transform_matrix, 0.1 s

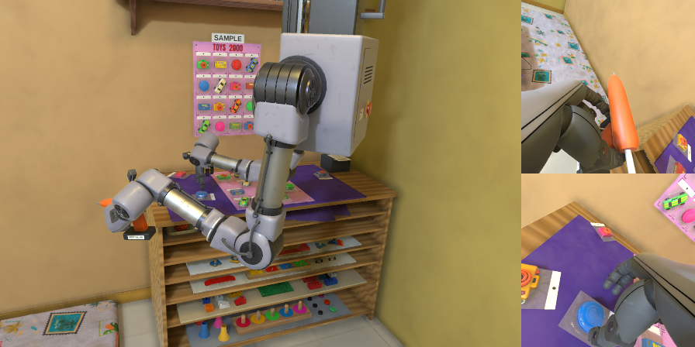R 567 -326 804, 0 0 -100, 60 -80 0, 60, tips 15 9 124, 24 84 125, 5 84 125, -11 40 66, -27 38 59. L 513 146 876, 16 -87 -47, -87 -34 34, 29, tips 15 -16 124, 23 -74 126, 5 -45 63, -12 -43 55, -28 -40 50. Base. Camera -205 933 1357, 35 -88 -32, -92 -39 4
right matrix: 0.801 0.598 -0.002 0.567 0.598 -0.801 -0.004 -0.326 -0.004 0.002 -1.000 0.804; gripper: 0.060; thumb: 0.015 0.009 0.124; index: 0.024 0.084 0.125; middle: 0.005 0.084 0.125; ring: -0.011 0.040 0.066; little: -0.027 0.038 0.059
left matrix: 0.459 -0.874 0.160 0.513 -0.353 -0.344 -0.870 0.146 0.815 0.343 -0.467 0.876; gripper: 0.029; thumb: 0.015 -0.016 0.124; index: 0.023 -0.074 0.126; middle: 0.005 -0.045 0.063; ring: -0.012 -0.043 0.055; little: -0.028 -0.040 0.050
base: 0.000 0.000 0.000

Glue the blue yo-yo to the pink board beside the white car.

right matrix: 0.801 0.599 -0.002 0.568 0.599 -0.801 -0.004 -0.326 -0.004 0.002 -1.000 0.804; ring: -0.012 0.040 0.065
left matrix: 0.460 -0.874 0.159 0.513 -0.353 -0.344 -0.870 0.146 0.815 0.344 -0.466 0.877; gripper: 0.014; thumb: 0.018 -0.028 0.123; index: 0.021 -0.059 0.122
